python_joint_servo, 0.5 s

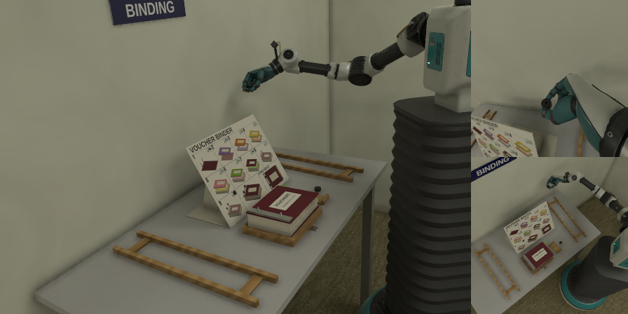R joints 29 52 64 -100 47 -152, 607 -467 350, 52 63 -57, 77 -64 -1, 11, tips 16 28 124, 16 63 125, 7 45 63, -10 43 56, -22 42 50. Torso joints 434. Base. Camera 743 1200 696, -3 -93 -36, -99 7 -9
arm.servo_j([0.499, 0.915, 1.116, -1.746, 0.827, -2.653])
arm.gripper.move(0.011)
arm.move_thumb(0.016, 0.028, 0.124)
arm.move_index(0.016, 0.063, 0.125)
arm.move_middle(0.007, 0.045, 0.063)
arm.move_ring(-0.010, 0.043, 0.056)
arm.move_little(-0.022, 0.042, 0.050)
torso.move(0.434)
base.move(0.000, 0.000, 0.000)

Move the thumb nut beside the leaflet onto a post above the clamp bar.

arm.servo_j([0.500, 0.915, 1.120, -1.752, 0.830, -2.646])
arm.gripper.move(0.000)
arm.move_thumb(0.016, 0.040, 0.121)
arm.move_index(0.017, 0.051, 0.122)
base.move(0.023, 0.064, -0.029)
